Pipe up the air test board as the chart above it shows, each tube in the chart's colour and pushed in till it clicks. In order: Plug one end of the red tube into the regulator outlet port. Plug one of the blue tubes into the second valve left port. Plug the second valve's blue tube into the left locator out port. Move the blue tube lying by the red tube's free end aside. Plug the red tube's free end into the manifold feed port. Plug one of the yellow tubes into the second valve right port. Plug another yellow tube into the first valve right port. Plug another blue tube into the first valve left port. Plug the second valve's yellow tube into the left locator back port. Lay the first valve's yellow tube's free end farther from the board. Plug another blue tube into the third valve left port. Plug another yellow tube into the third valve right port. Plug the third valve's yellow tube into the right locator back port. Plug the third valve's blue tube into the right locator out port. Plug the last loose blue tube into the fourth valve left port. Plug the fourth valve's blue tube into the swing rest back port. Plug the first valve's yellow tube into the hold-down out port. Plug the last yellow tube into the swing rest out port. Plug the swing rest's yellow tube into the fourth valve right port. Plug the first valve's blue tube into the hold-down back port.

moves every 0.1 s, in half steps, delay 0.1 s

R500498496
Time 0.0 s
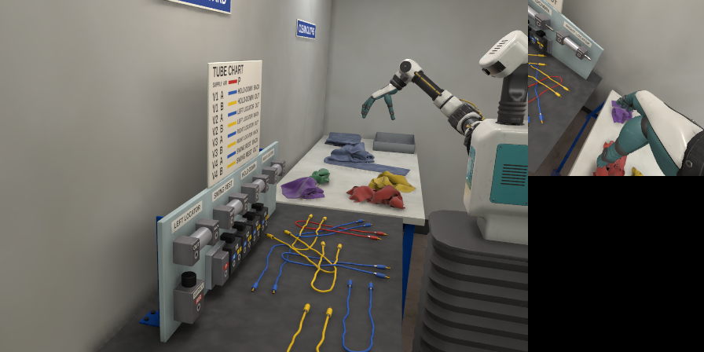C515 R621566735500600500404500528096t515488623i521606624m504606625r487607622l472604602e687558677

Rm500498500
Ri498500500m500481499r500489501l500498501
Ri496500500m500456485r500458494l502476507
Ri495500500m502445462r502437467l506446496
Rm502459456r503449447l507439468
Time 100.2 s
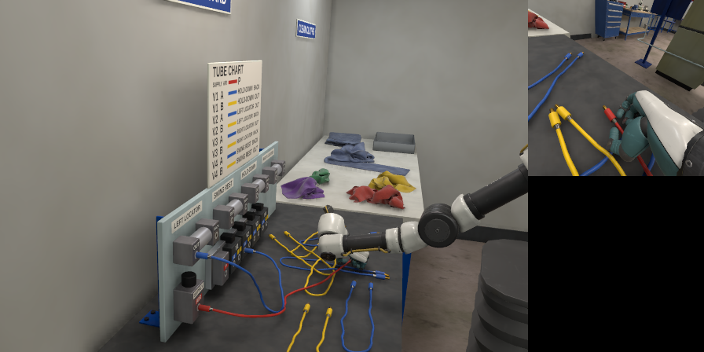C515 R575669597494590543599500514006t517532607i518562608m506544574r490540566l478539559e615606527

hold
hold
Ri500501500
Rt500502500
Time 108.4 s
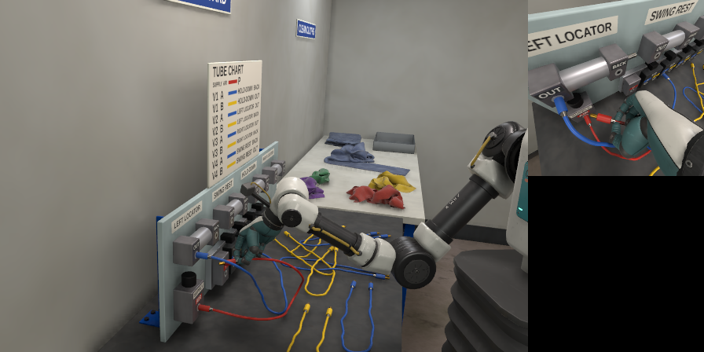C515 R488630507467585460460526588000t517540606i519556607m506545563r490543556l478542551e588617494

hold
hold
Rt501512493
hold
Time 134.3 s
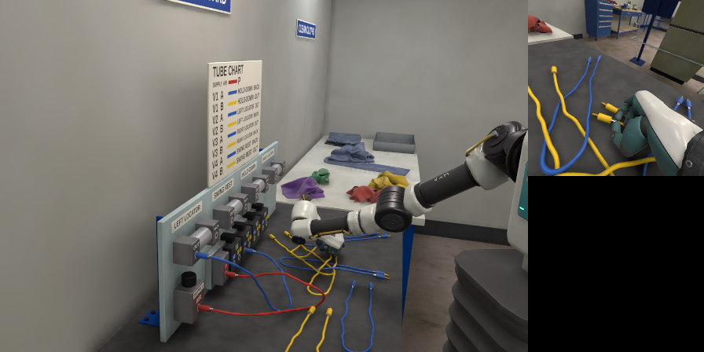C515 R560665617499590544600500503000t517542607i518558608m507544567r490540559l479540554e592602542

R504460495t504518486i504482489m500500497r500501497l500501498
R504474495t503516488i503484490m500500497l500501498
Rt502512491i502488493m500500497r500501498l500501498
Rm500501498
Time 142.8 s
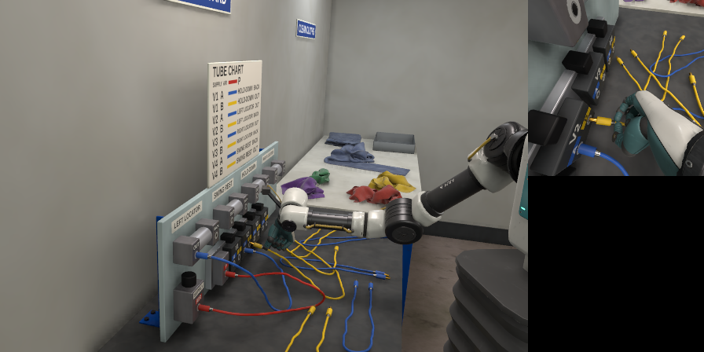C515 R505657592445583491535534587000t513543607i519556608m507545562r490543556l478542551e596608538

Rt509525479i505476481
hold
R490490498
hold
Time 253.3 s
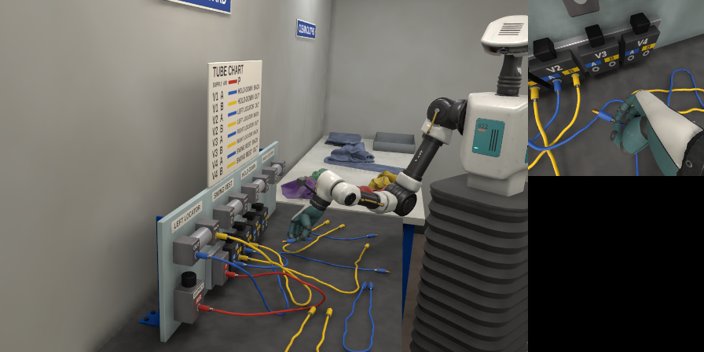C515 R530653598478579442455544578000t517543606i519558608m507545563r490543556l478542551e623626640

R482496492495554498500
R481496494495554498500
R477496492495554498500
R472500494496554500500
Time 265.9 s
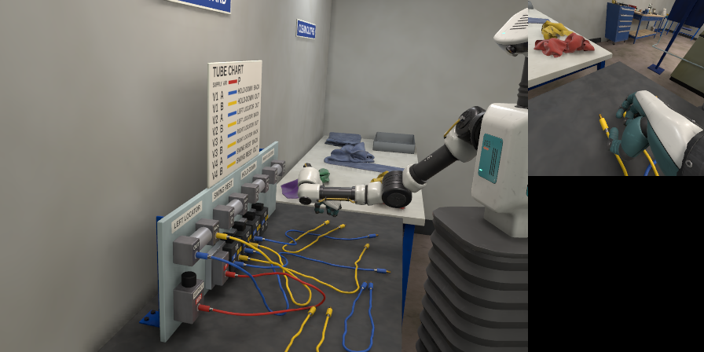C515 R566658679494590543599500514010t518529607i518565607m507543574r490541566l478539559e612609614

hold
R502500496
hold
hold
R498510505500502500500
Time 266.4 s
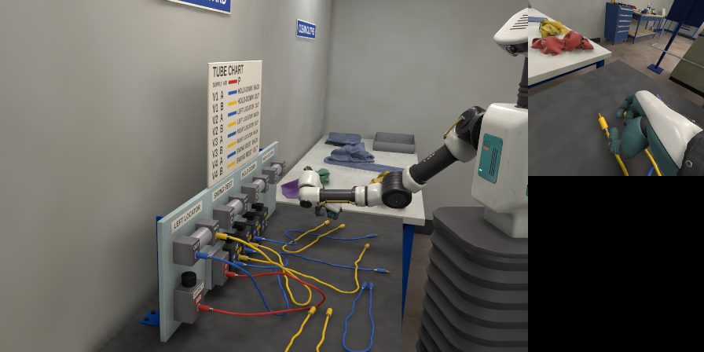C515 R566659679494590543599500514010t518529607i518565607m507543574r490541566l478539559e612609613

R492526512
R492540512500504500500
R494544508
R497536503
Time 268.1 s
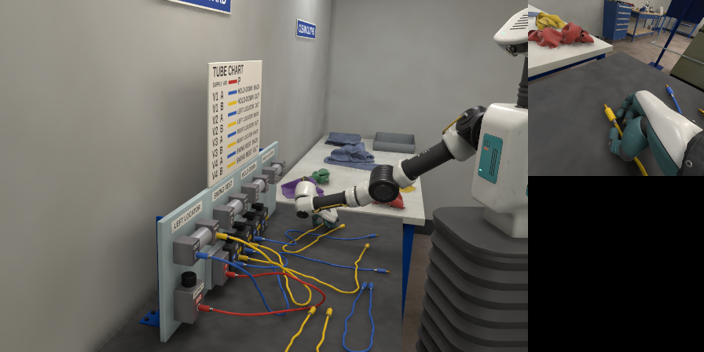C515 R564670682495590544599500512010t518529607i518565607m507543574r490541566l478539559e600603609

hold
Ri501495500
hold
Ri500500499
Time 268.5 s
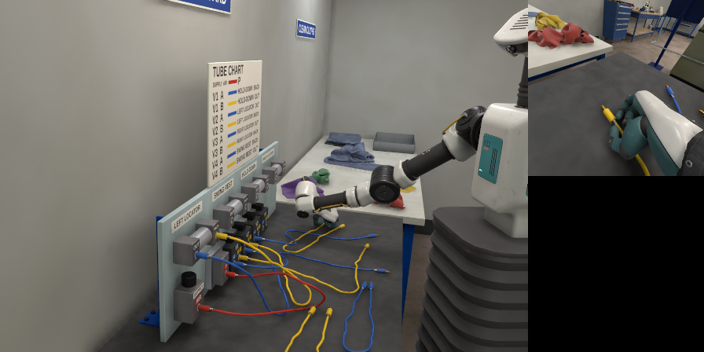C515 R565670682495590544599500512003t518534607i518560608m507543574r490541566l478539559e601603609

Rt500502500
Rt500503500
Rt500503500
Rt500503499
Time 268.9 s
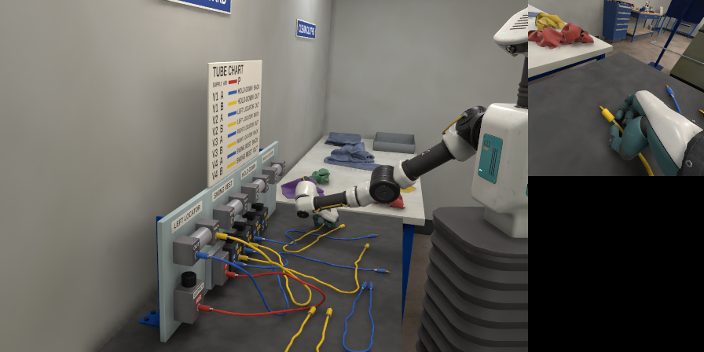C515 R565670682495590544599500512002t518535607i518562608m507543574r490541566l478539559e601603609

Rt500503499
hold
hold
hold
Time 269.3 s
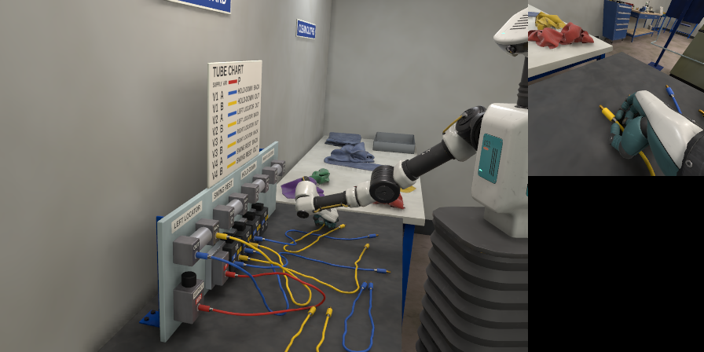C515 R565670682495590544599500512000t518538606i518561608m507543574r490541566l478539559e601603609

Rt499501500
hold
Rt500500499i501497499
Rt501508494i502489495m500500498r500500498l501500498
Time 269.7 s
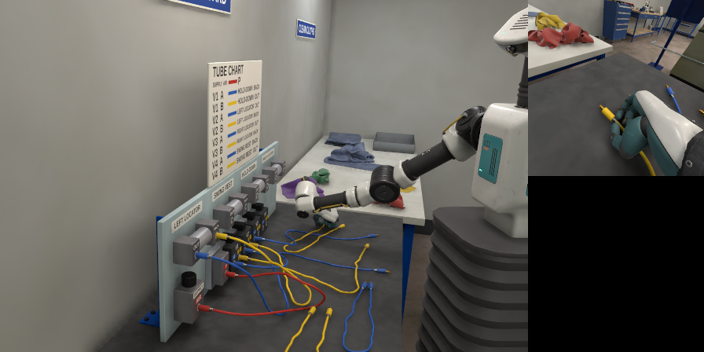C515 R565670682495590544599500512000t518538607i518561608m507543574r490541566l478539559e601603609

Rt503517488i504482489m500500497r500500497l501500497
Rt503522484i504480486m500500497r500500497
Rt503517489i504483490m500500497r500500497l501500497
R503494497t502515491i503486492m500500497r500500497
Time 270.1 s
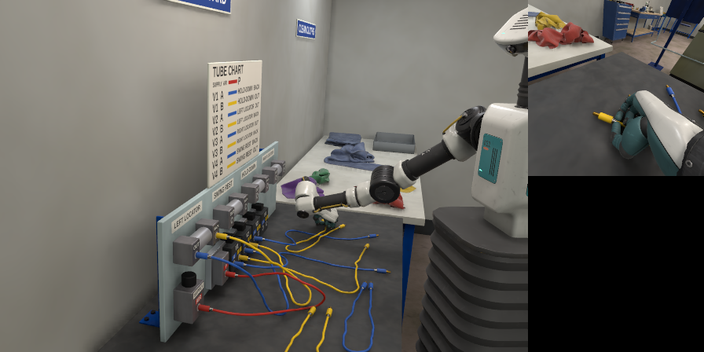C515 R565670682495590544599500512000t518540605i519558607m507544570r490540562l479539556e601603609

R503488497i503485491m500500497l501501498
R503478499t503517489i504484490m500500497r500500497l500500498
R503462499m500500497l500500498
R503450497t503518488i504483489m500500497r500501497l500500498
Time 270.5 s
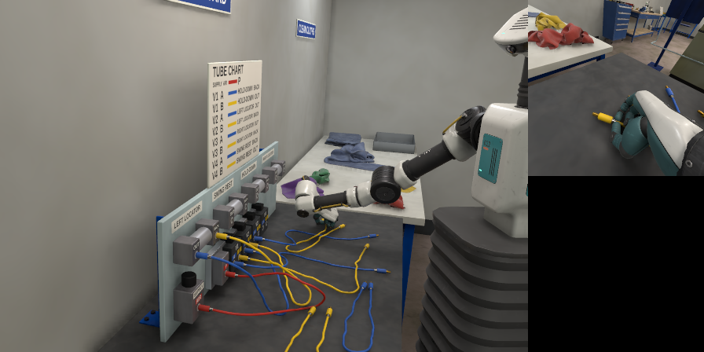C515 R565667682495590544599500512000t518540605i518557607m507544567r490540560l479539554e603605610

R503458497i504482488m500500497l500501498
R503472497t504520485i505480486m500501498
R503486497t504521485m500501498r499501499l500501499
Ri505479485m500501499l500501499
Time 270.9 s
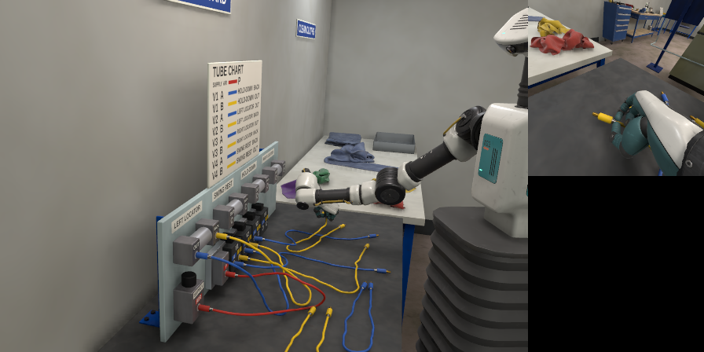C515 R565661682495590544599500512000t518540606i518557608m507544563r490541557l479540552e607606612

Rt504522484r500501499
hold
Rt504523482i505478483r500501499l500501500
Rt504524482
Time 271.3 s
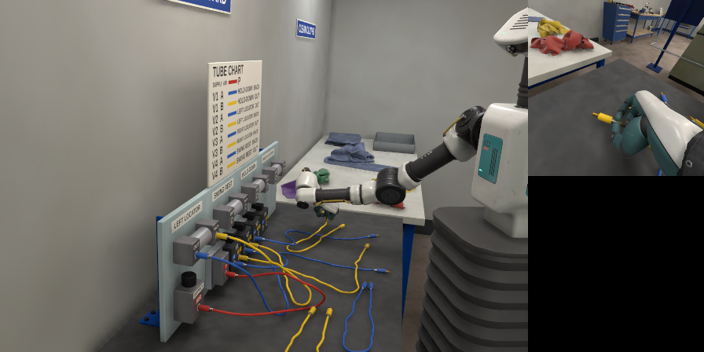C515 R565661682495590544599500512000t518540606i518557608m507545563r490542556l478541551e607606612

Ri505477483
R501496498
hold
hold
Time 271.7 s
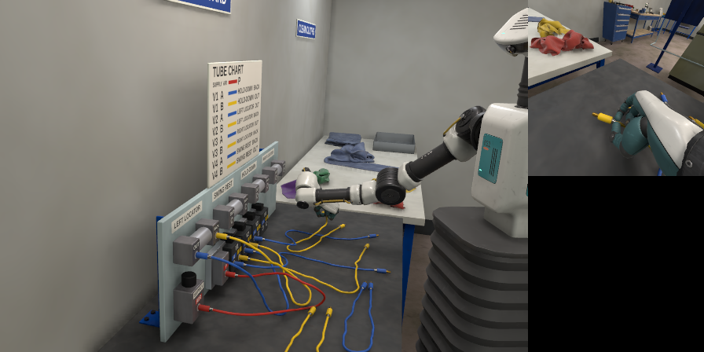C515 R565661682495590544599500512000t517541606i518557608m507545563r490543556l478542551e606606612

R502496496
Ri506476481
hold
R492490490499496502500
R474484475498488504500
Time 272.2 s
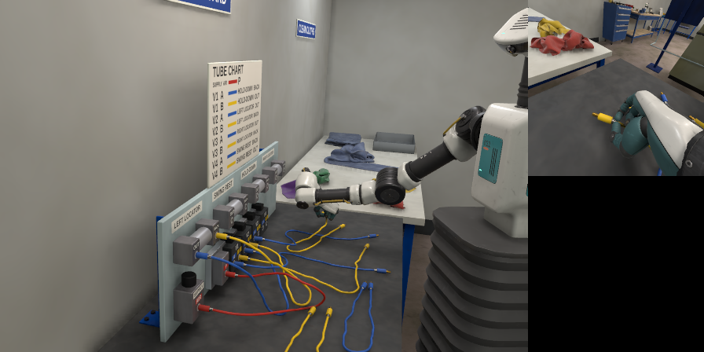C515 R564661682494590543599501512000t517541606i518557608m507545563r490543556l478542551e606606612

R456474456499478508500
R442468439499470513500
R436464427497464516500
R436468418494460517500
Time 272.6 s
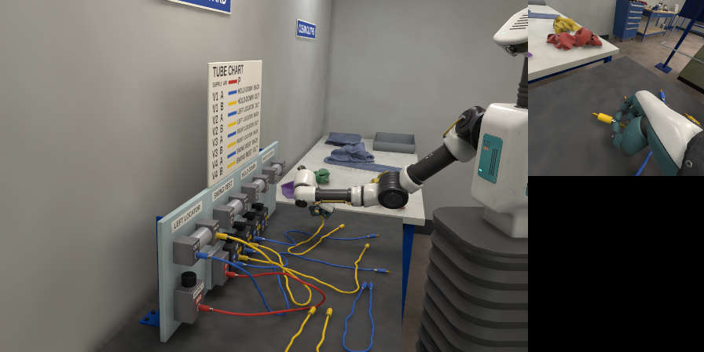C515 R554656673482590541596507528000t517541606i518557608m507545563r490543556l478542551e610611609

R442474414494458519500
R446480412492456518500
R452484408490456517500
R455488405488456517500
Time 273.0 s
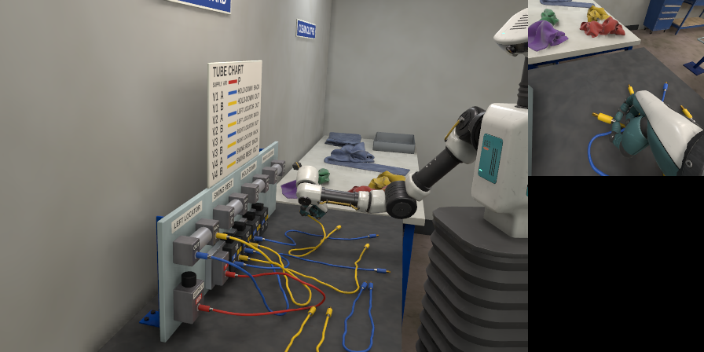C515 R541652655461588528582520553000t517541606i518557608m507545563r490543556l478542551e615617603

R457492401488454517500
R459492402486454516500
R460496400484454515500
R461496401483454514500
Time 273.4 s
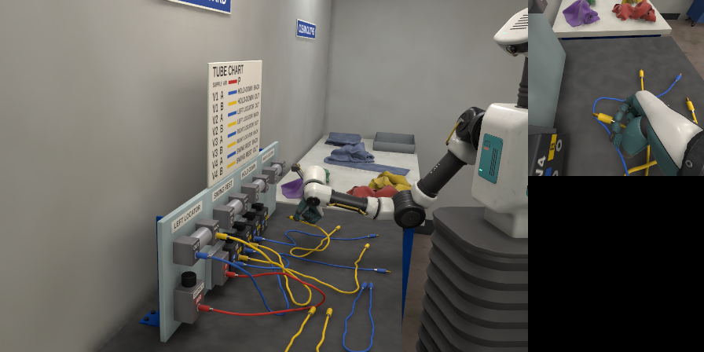C515 R531651633445584502556535575000t517541606i518557608m507545563r490543556l478542551e619622596

R459502402483454512500
R452506408483454512500
R450512427484464510500
R450518460488478508500
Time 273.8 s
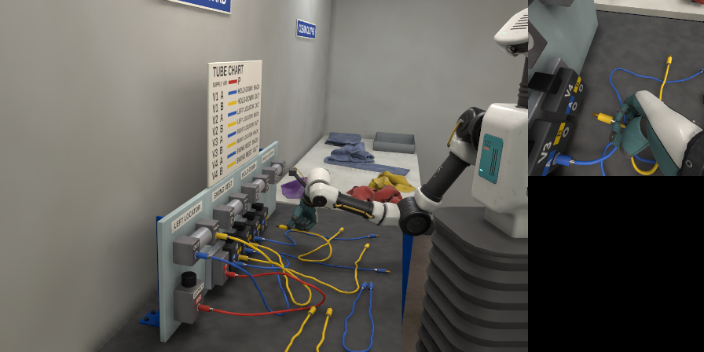C515 R522652614442578476529547583000t517541606i518557608m507545563r490543556l478542551e619624589

R460516486494490504500
R475512497
R489504500500498500500
R498500499
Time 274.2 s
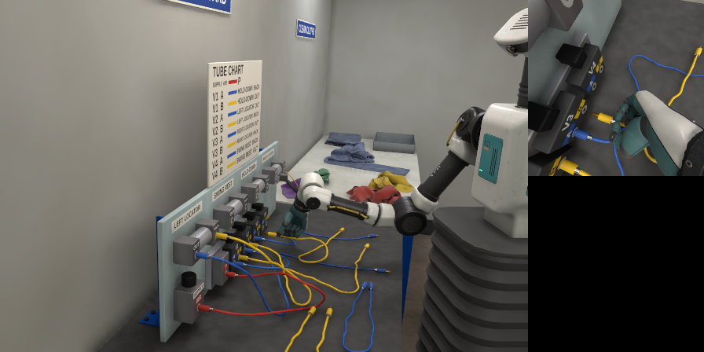C515 R515655612443576471524550583000t517541606i518557608m507545563r490543556l478542551e615622588

R500496500
hold
hold
hold
R494498504
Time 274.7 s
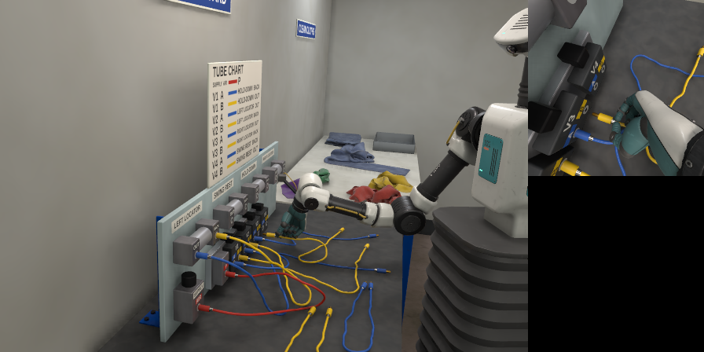C515 R515655612443576471524550583000t517541606i518557608m507545563r490543556l478542551e615622588

R485498509
R482498510
R489498506
R491496500
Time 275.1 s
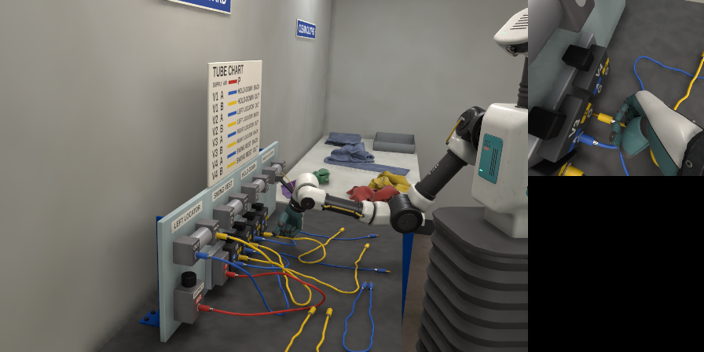C515 R512656614443577471524550583000t517541606i518557608m507545563r490543556l478542551e612621589

R493496501
R494496499
R493496501
R494496499
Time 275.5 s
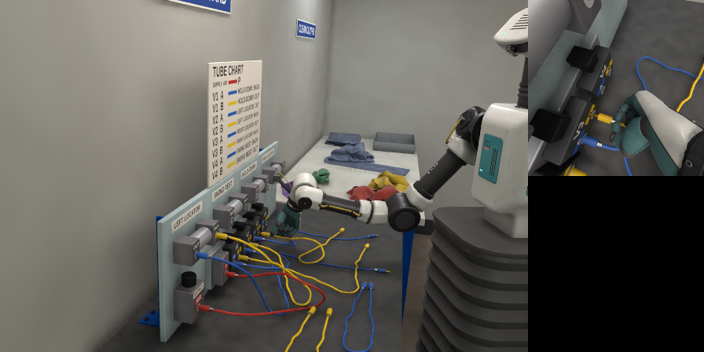C515 R511656615443577471524550583000t517541606i518557608m507545563r490543556l478542551e610620588

R493496501
hold
hold
hold
R489494500
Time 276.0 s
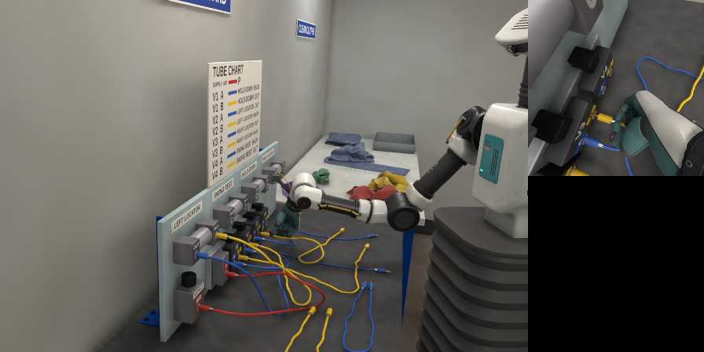C515 R510656615443577471524550583000t517541606i518557608m507545563r490543556l478542551e610619588

R484492502
R477492503
R472490503
R468490503
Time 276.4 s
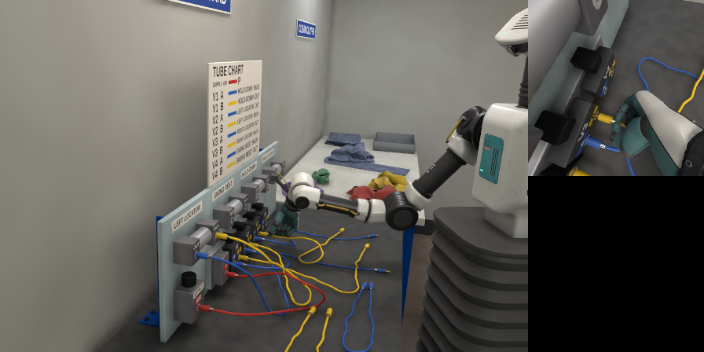C515 R509656615443577471525550583000t516541606i518557608m507545563r490543556l478542551e607618588

R472496503
R475496502
R475498502
R474498504
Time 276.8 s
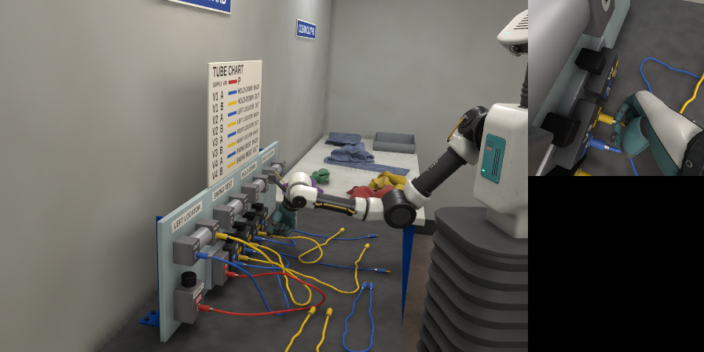C515 R507656615443577471525550583000t515541605i518558608m507545563r490543556l478542551e605617588

R477498503
R487496501
R496494498
R504492495
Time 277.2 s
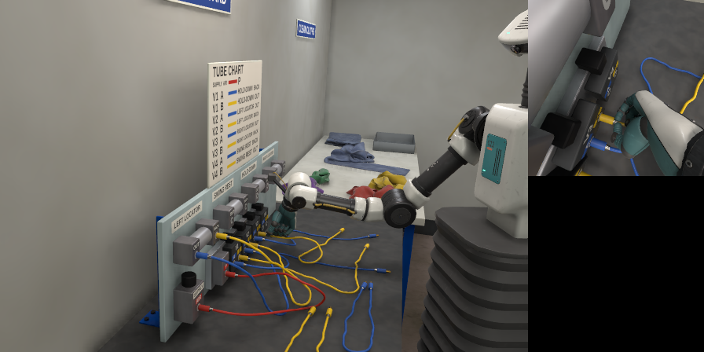C515 R507656615443577471525550583000t515541606i518558609m507545563r490543556l478542551e606617588

R510492493
R510494493
hold
hold
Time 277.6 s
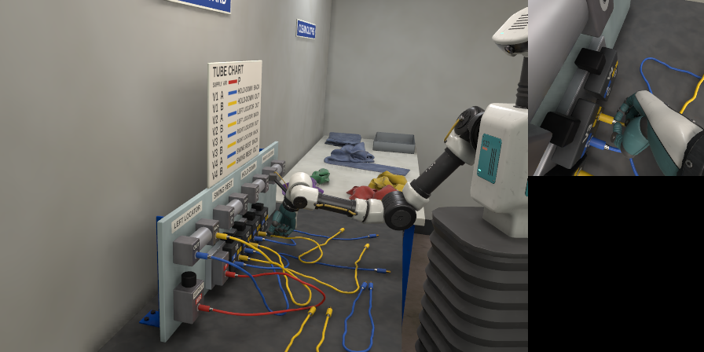C515 R508656615443577471524550583000t515541606i518557609m507545563r490543556l478542551e608619588

hold
hold
Rt506521485i505479484m500500501r500500501
R505496498t504509493i502489492m500499505r500499502l500499501
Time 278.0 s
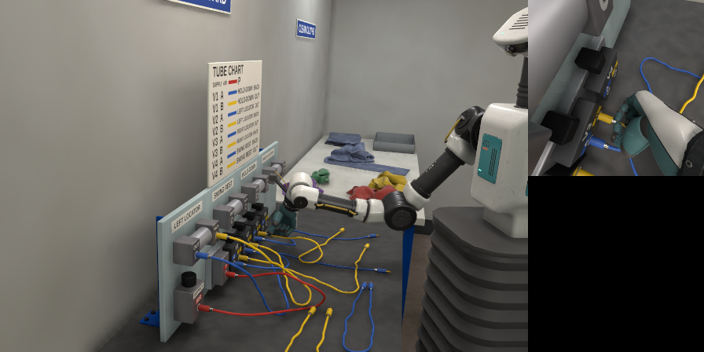C515 R508656615443576471524550583000t515541606i518557609m507545563r490543556l478542551e608618588

R503496499t503495500i500503498m500499509r500498505l500499504
Rt502488502i499508499m499501508r500498508l501498505
R503494499t502486503i499509500m499500506r500499507l501498505
R503494499t501490502l500499504
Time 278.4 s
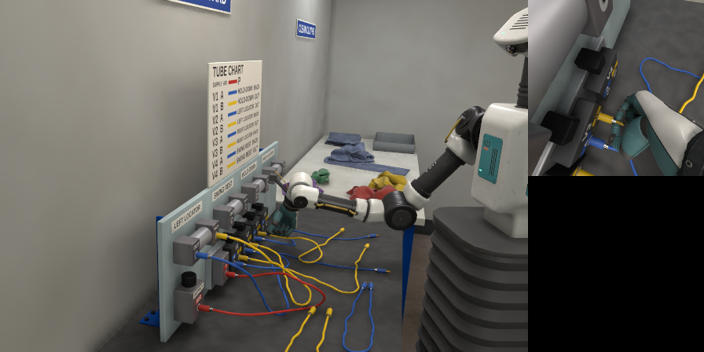C515 R508655615443576471524550583010t517529608i518565608m506544573r490540564l479539557e608618588

R501494498t501497499i500502500r500500502l500499504
R501492498t500501499i500499500m500500501l500500505
R506486496r500500501l501500505
R513478495l501500502
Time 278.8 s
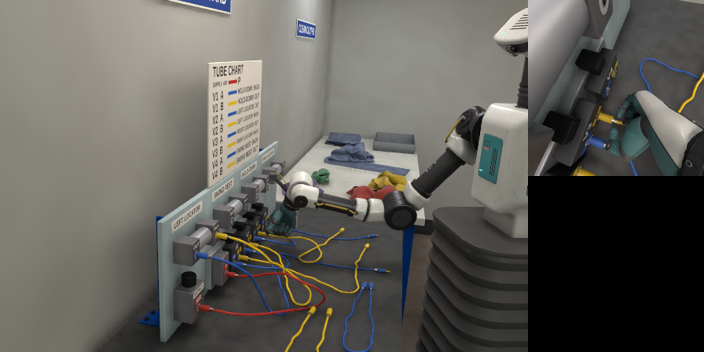C515 R508654615443576471524550583011t518529607i518565608m506544574r490540566l479539562e608618588

R522458495502502501500l501500499
R528438495504506500500
R543428502510520493500l500500498
R554436507514534489500
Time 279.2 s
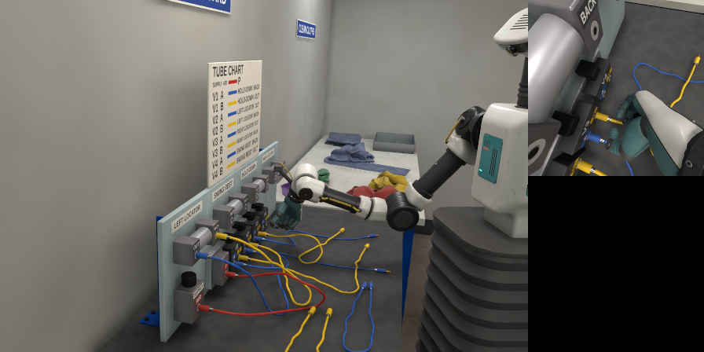C515 R514644615442578477530547583010t518529607i518565608m506544574r490540566l479539561e610619589

R560462508517542486500
R561492506518544484500
R554514502516538485500
R540520498511528490500
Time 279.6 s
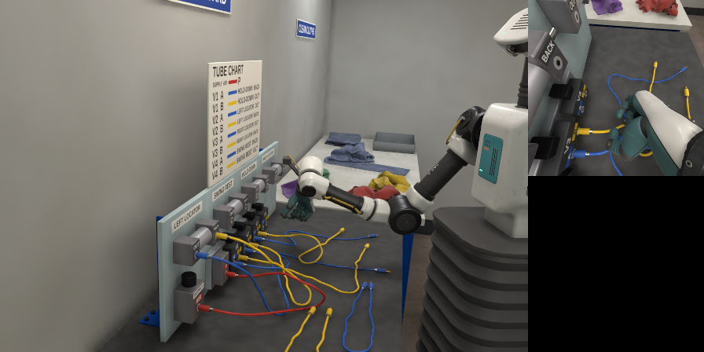C515 R526642618448585503558533575010t518529607i518565608m506544574r490540566l479539560e610621583

R526516496506518492500
R516508498504510495500
R508502497
R503500497500502500500
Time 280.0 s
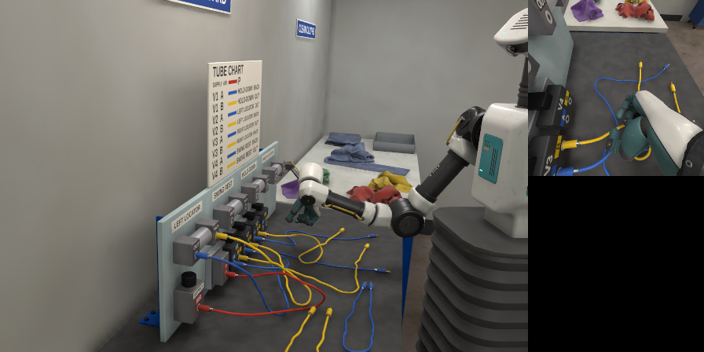C515 R529644618450586509563529572010t518529607i518565608m506544574r490540566l479539560e611622581

hold
hold
hold
B501500496
B502500485
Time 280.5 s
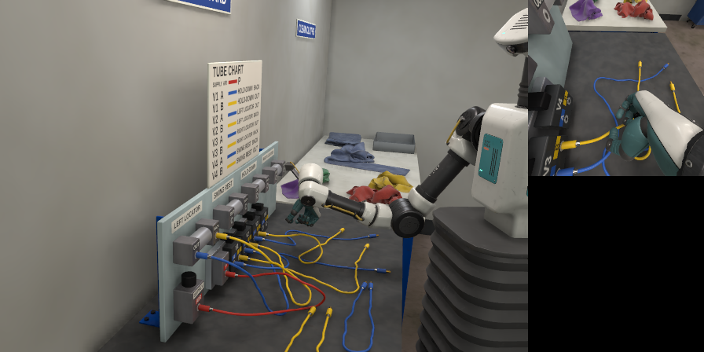C515 R529644618450586509564530571010t518529607i518565608m506544574r490540566l479539560e611622581

B504499468
B505498452
B507497440
B508497434
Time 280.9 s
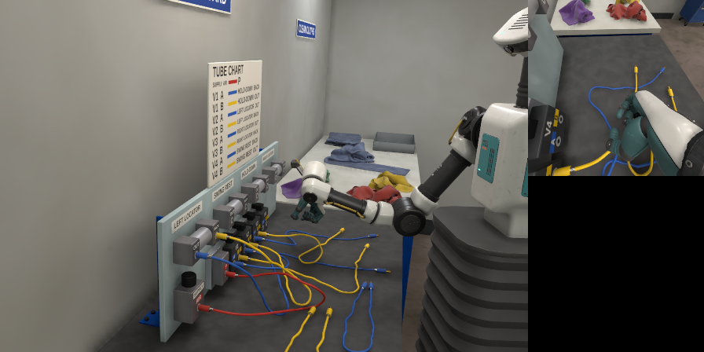C515 R540644634452586515572530563010t518529607i518565608m506544574r490540566l479539560e616622587

B508497429
R502496496 B508497431
B507498439
B506498450
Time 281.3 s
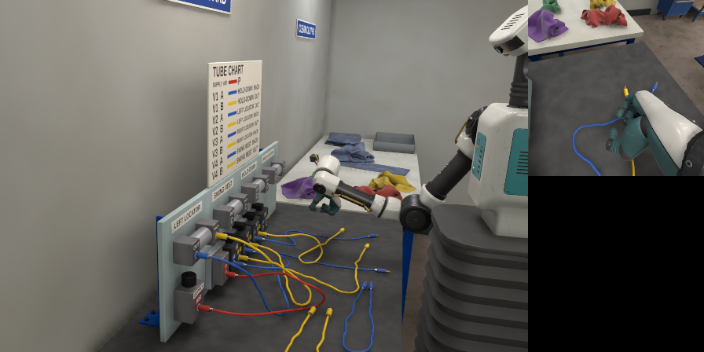C515 R558644655455586523582530549010t518529607i518565608m506544574r490540566l479539560e626622595

B504499464
B502500481
hold
hold
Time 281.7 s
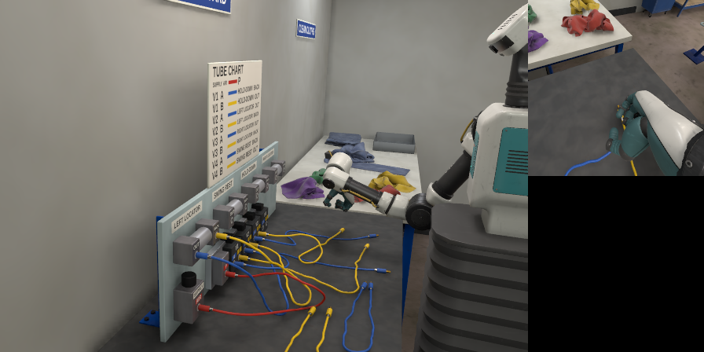C515 R568644663457586527586530541010t518529607i518565608m506544574r490540566l479539560e630622597

hold
hold
R503498497501502498500
R513504491504510491500
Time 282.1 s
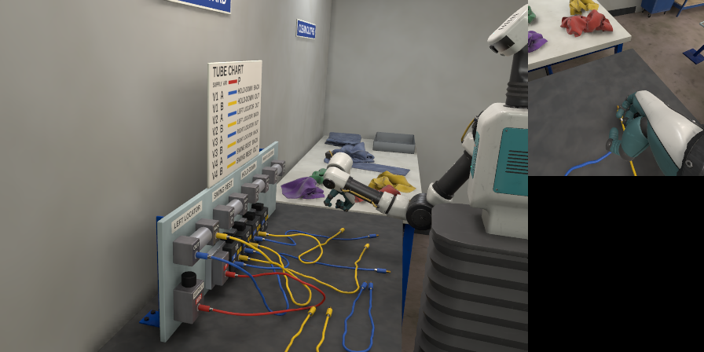C515 R568644663457586527586530541010t518529607i518565608m506544574r490540566l479539560e629622597

R523514482509520480500
R534528474519528469500
R537538471525530465500
R533548475518526471500
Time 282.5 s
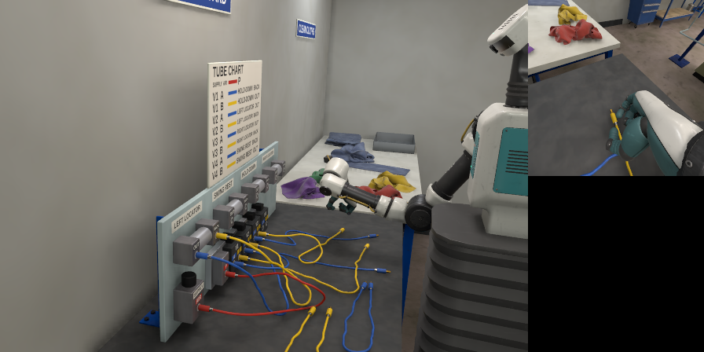C515 R575650659480588542596509528010t518529607i518565608m506544574r490540566l479539560e626622591

R523548484508518482500
R513538491
R507522494
R503508497
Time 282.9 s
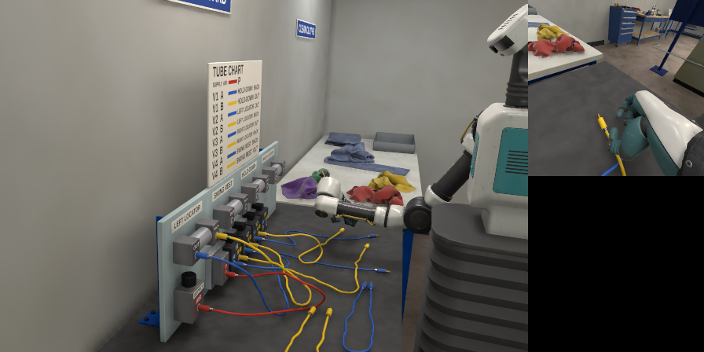C515 R578658658490588546598500520010t518529607i518565608m506544574r490540566l479539560e625622589

hold
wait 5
R503496499
hold
hold
